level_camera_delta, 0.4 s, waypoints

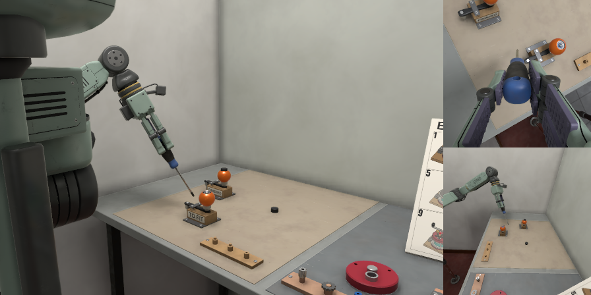R -160 225 1010, 47 88 0, 35 -19 -92, 29. Camera 409, 0 22 97, 100 0 0

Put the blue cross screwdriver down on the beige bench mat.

R487546509524542496491
